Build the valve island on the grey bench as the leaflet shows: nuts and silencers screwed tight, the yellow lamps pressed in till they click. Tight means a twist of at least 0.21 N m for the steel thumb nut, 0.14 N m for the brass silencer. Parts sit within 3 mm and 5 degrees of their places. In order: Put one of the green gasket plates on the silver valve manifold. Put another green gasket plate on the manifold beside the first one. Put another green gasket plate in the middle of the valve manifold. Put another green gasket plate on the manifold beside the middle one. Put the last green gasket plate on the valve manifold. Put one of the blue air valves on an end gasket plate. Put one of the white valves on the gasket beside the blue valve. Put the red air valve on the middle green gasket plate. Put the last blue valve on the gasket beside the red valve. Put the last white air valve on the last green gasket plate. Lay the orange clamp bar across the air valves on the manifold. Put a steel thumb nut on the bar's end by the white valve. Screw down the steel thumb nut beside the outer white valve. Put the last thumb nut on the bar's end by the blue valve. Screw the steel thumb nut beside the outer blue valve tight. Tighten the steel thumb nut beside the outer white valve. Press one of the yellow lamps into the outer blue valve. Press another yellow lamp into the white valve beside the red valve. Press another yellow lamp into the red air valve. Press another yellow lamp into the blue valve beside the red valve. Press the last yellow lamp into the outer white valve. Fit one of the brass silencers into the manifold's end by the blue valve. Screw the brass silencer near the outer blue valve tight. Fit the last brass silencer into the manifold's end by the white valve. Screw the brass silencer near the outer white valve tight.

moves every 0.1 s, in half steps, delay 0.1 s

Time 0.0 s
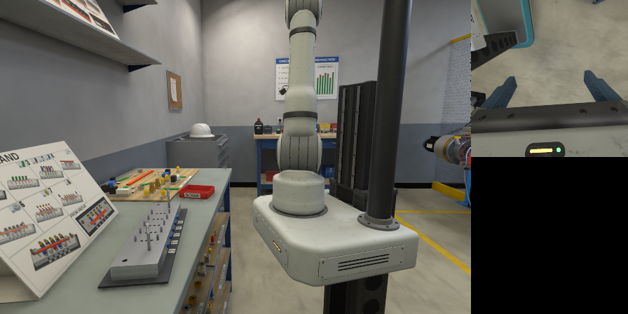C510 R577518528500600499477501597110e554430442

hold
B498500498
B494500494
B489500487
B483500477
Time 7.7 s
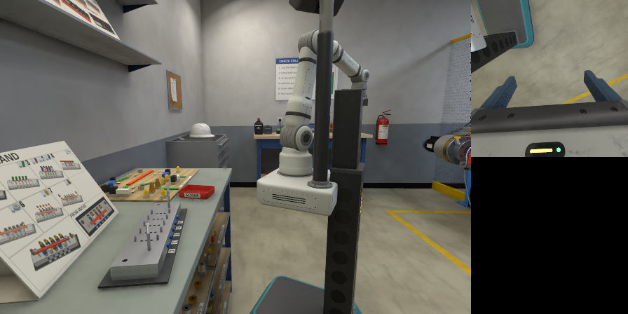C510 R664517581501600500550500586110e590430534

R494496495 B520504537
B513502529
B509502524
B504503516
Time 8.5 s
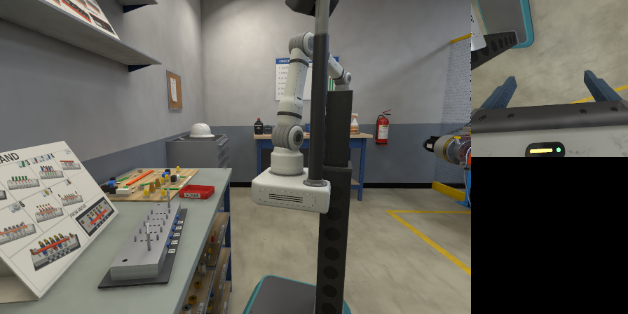C510 R648518595500600499539501592110e578430539

B502502509
B503502511
B504502512
B505501514
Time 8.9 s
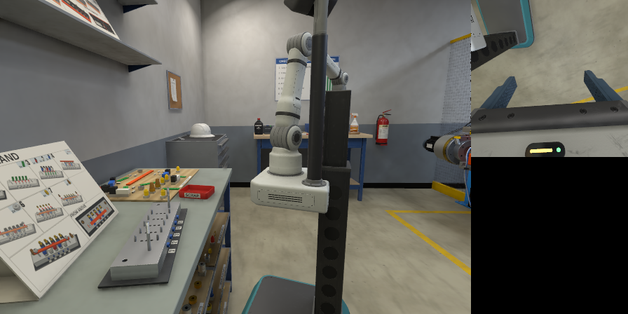C510 R644518597500600499537501593110e577430539

B505501515
B506501517
B507501519
B508500519
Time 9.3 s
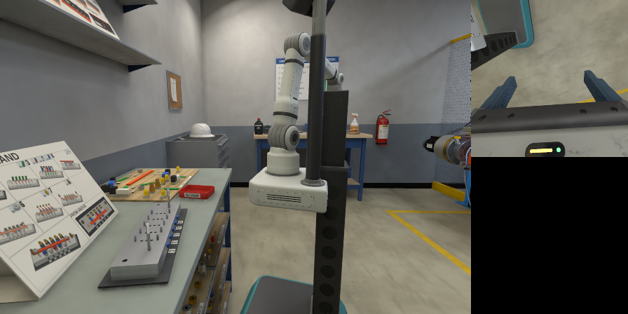C510 R640518599500600499534501594110e573430540

B508500520
B508500521
B509499522
B510499524
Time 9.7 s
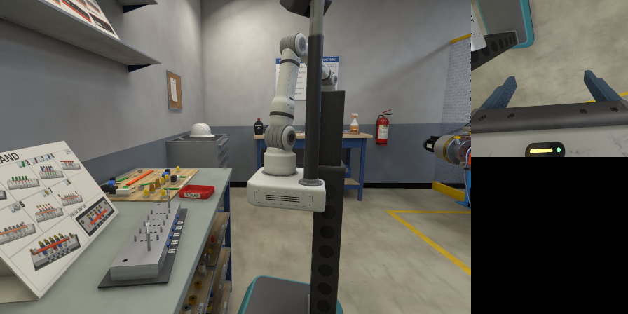C510 R632518604500600499530501595110e569430541

B509498525
B509498526
B510498526
B510498527
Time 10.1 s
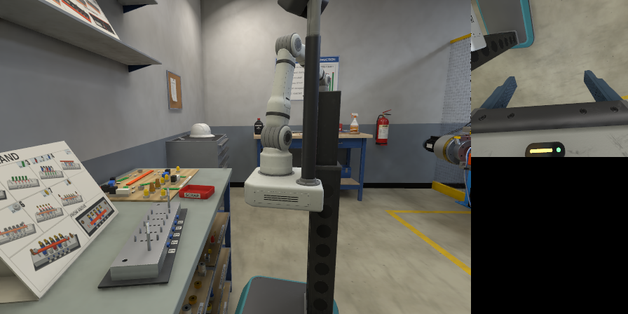C510 R624518607500600499525501597110e564430541

B510497527
B509497528
B509497529
B509496529
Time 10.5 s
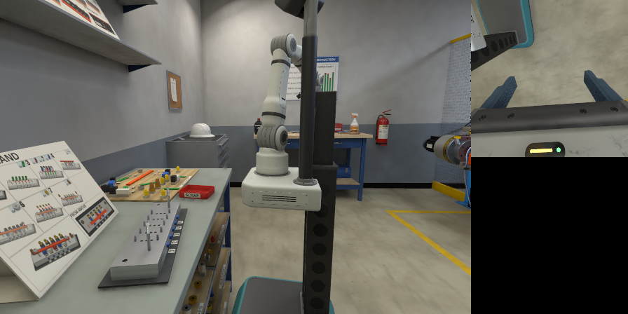C510 R615518611500600499521501598110e559430542

B508496529
B507496529
B507496528
B507496527
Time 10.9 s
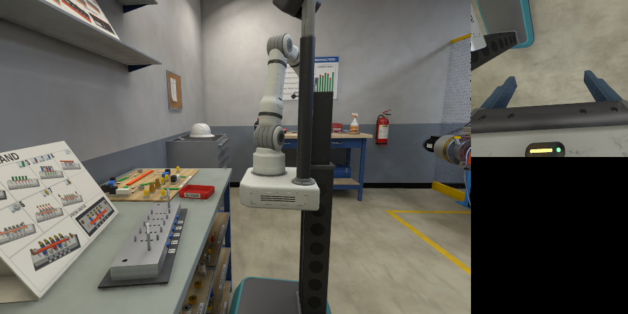C510 R608518613500600499516501599110e555430542

B506495525
B506495525
B505495522
B504494520
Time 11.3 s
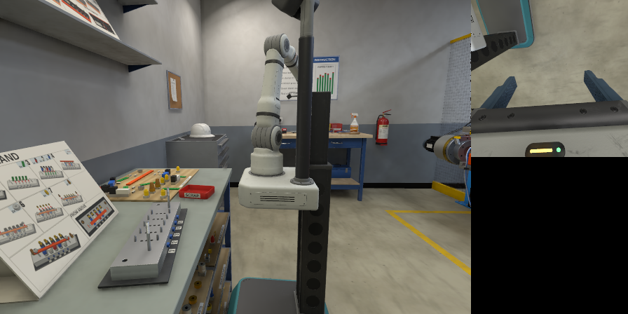C510 R603518615500600499513501599110e551430542

B504494517
B504494514
hold
B501493510
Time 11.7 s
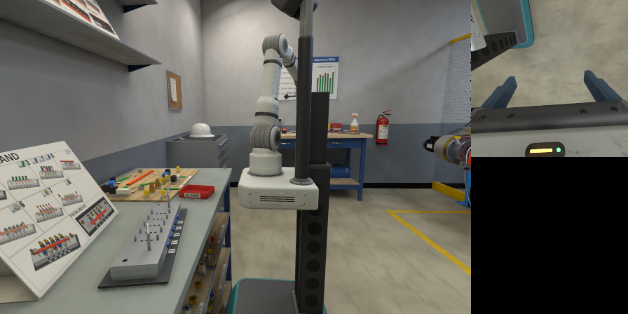C510 R599518616500600499510501599110e550430542

hold
hold
hold
hold
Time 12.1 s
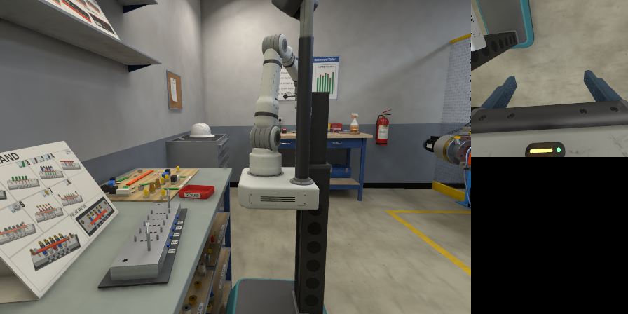C510 R598518616500600499509501600110e549430542

hold
hold
hold
B500500500
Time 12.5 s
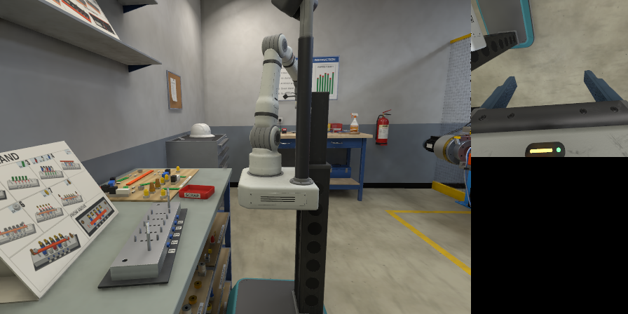C510 R598518616500600499509501600110e549430542

hold
hold
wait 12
R474506491500498500460
R446514481500494500460
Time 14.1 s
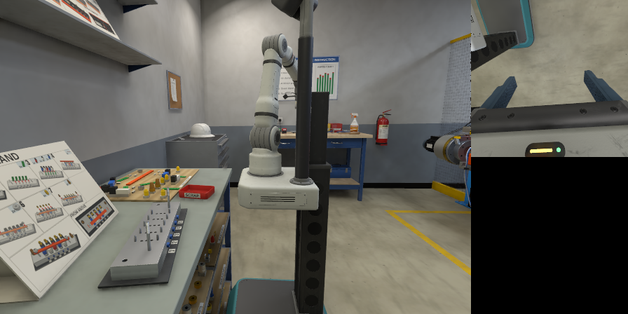C510 R598518616500600499509501600110e549430542

R421520471500492500460
R407522467500490500460
R400524465500490500460
R399526464500490500460
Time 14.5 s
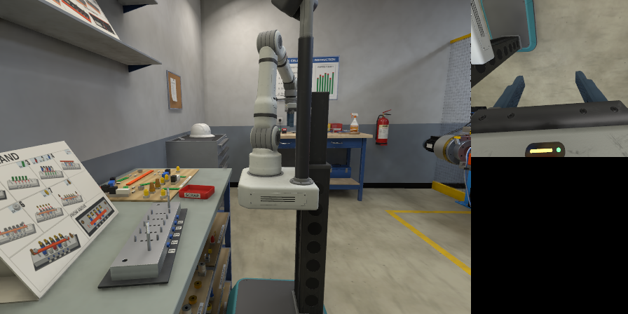C510 R580522610501600499503501600078e542428534

R399526464500488503460
R400526465500488503468
R400524465498490501500
R400524465500490500500
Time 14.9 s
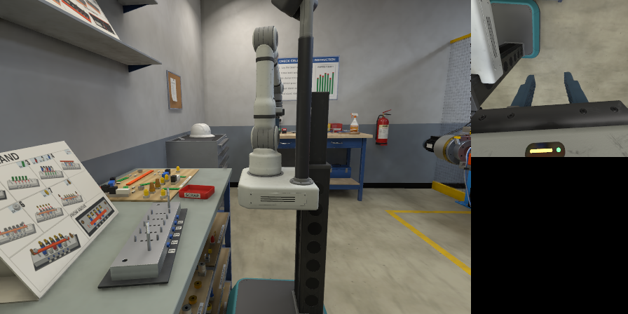C510 R558528602501600500495501600042e537428522

R400524465501490502500
R402526464500490503500
R402526464500488503500
R402524467500488503500
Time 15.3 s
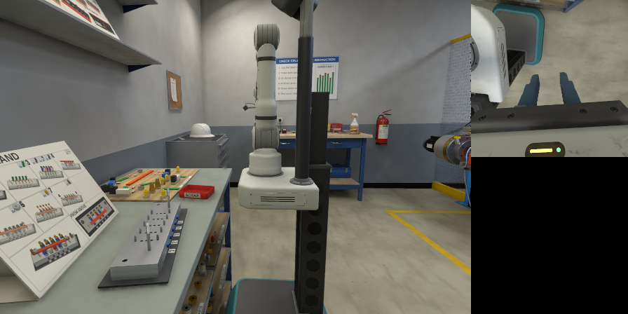C510 R537533594501600500487500599032e537428514

R399524466498490501500
R399524466498490501500
R400526465500490503500
R400524465500490503500
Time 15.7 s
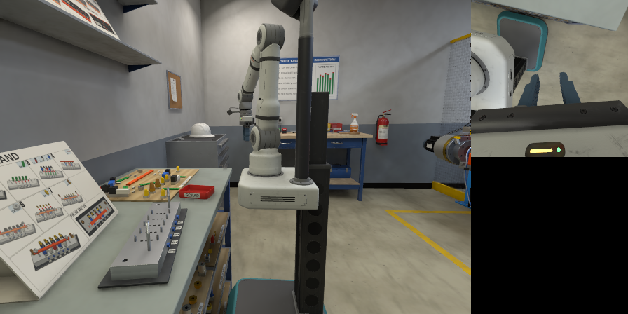C510 R515539587501600500479500598032e541428513

R400524465500488503500
R400526468498488501500
R399526466498490501500
R397524468500490503500
